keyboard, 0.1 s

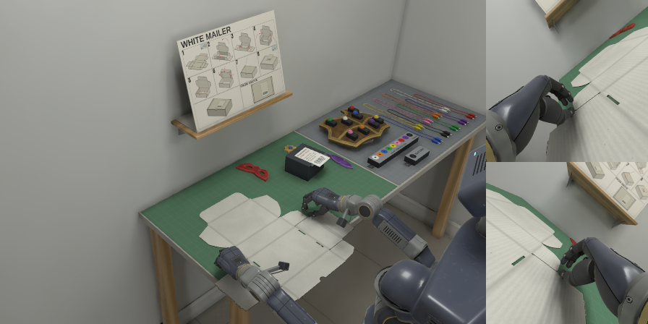R 235 1170 1344, -43 84 32, -68 -54 51, 10, tips 15 35 124, 23 60 125, 6 60 125, -10 40 66, -22 39 60. L -39 1170 1089, -30 84 45, 45 54 -71, 9, tips 16 -36 124, 24 -60 125, 6 -60 125, -10 -40 66, -21 -39 60. Base. Camera 1952, 0 58 81, 100 -1 0

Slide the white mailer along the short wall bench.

R> z8 L> z9
